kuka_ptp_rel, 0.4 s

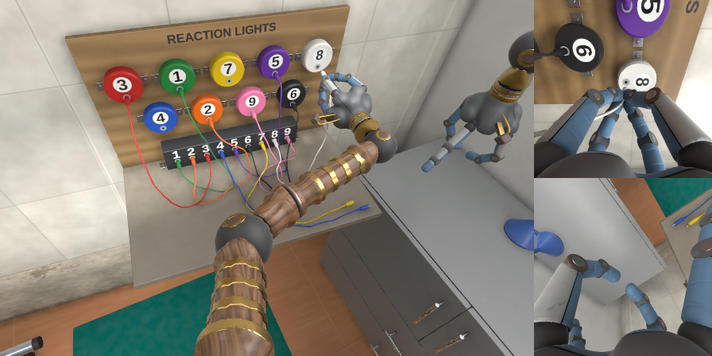R joints 81 111 -102 114 104 -72 18, 554 -523 232, 0 0 -100, 98 18 0, 19, tips 0 -19 163, 144 0 159, 0 19 163, -146 0 158. L joints -12 59 -71 69 -34 -73 -49, 886 -287 277, 100 -1 0, 1 70 71, 1, tips 0 12 179, 11 1 179, 0 -10 180, -10 1 179. Torso joints 394. Base. Camera 169 184 821, 60 -24 -77, -33 -94 4

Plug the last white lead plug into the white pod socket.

R: PTP_REL {A1 0.11, A2 0.00, A3 0.04, A4 -0.02, A5 0.03, A6 -0.03, A7 -0.12}
R: GRIP(18.6)
L: PTP_REL {A1 -0.56, A2 0.57, A3 0.32, A4 -2.05, A5 -0.01, A6 1.13, A7 0.71}
L: GRIP(0.0)
